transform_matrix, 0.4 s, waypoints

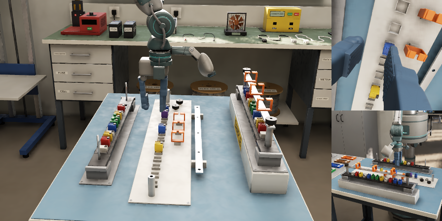R 607 224 87, 0 -1 -100, 98 17 -1, 33. Base. Camera 874 -800 504, -22 90 -38, 97 24 1
matrix: -0.174 0.985 -0.004 0.607 0.985 0.174 -0.008 0.224 -0.007 -0.006 -1.000 0.087; gripper: 0.033
base: 0.000 0.000 0.000

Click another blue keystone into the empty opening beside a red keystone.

matrix: -0.173 0.985 0.004 0.630 0.985 0.173 -0.010 0.215 -0.010 0.002 -1.000 0.058
